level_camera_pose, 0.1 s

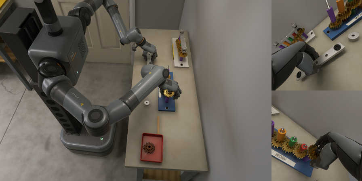R 185 871 588, 5 100 0, 100 -5 -6, 49, tips 16 13 123, 27 80 125, 6 78 125, -15 72 121. L 95 954 924, 0 100 0, -100 0 5, 20, tips 17 -27 123, 25 -64 125, 6 -64 124, -14 -65 121. Base. Camera 981, 0 82 57, 100 0 0
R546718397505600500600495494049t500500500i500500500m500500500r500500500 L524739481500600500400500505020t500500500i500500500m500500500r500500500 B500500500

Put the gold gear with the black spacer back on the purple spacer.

R546719397502600500600498494034t506533493i498479496m500488498r500501500 L524739481500600500400500505005t504473491i499516494m500509496r498503499
